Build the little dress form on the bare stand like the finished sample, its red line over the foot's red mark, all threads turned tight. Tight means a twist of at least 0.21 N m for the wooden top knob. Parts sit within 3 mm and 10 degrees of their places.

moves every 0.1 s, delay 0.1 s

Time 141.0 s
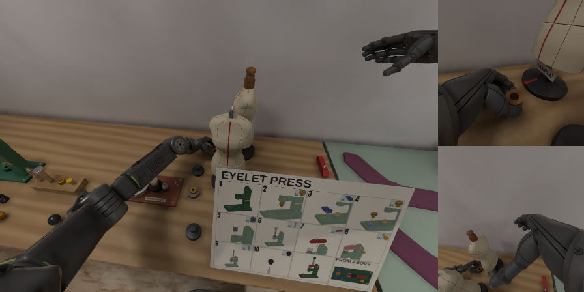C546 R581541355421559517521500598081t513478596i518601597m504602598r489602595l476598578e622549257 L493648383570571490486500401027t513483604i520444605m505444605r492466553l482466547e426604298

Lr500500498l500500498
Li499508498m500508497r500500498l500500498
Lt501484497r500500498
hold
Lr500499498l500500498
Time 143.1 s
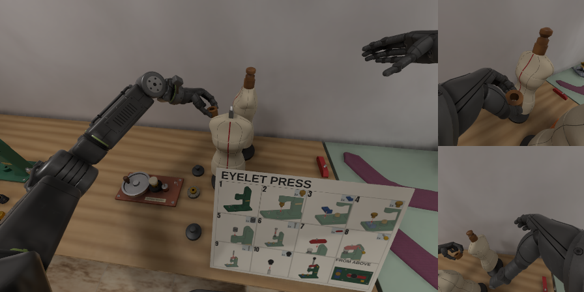C546 R581541355421559517521500598081t513478596i518601597m504602598r489602595l476598578e623549257 L491587377570566473464500407027t512484604i520445605m505444605r491464547l482465543e414583306

L498441456501489503500t502477494i498511497m500511496
L503444453501487503500
L511446452501487503500
L520451453501488503500m500511495e496468506
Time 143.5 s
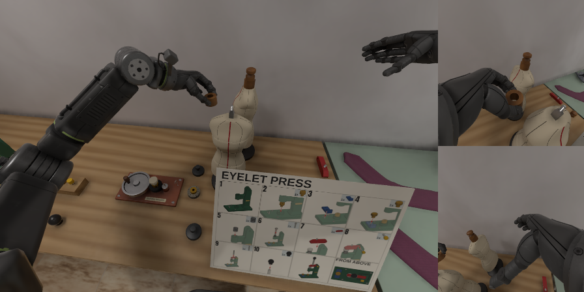C546 R581541355421559517521500598081t513478596i518601597m504602598r489602595l476598578e623549257 L491568364570569483476500403026t512484604i520445605m505444605r491464547l482465543e405576305

L529463459500491503500e503466510
L533477467500494502500e508469511
L527494477e508477508
L519506486e504490504
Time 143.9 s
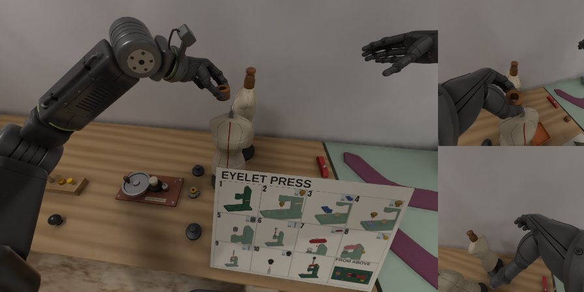C546 R581541355421559517521500598081t513478596i518601597m504602598r489602595l476598578e623550257 L500557352569572490486500401026t512484604i519445606m506444605r491464547l482465543e405565307

L509510493t502480495i499509497m499510496
Lt502484496i499508497m499508497
hold
hold
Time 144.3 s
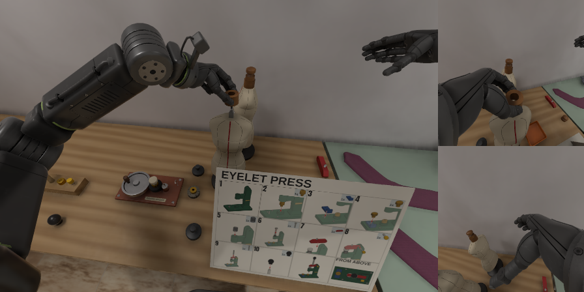C546 R581541355421559517521500598081t513478596i518601597m504602598r489602595l476598578e623549257 L504559349569572491486500401027t513484604i520445605m505444605r491464547l482465543e406562308

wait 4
L498500499
hold
hold
hold
Lt500484497
L500500499501500502500
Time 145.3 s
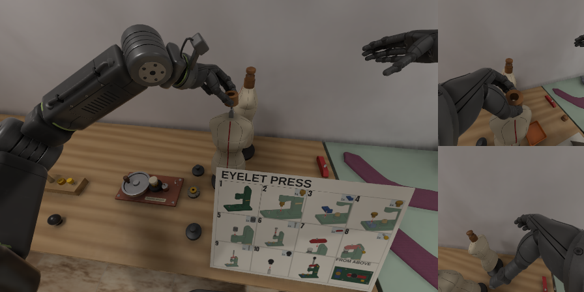C546 R581541355421559517521500598081t513478596i518601597m504602598r489602595l476598578e623549257 L504559349569572490486500401027t513484604i520445605m505445605r491464547l482465543e406563308

L501500500502500504500
L502500500502500505500
L502500501502500506500
L501502500
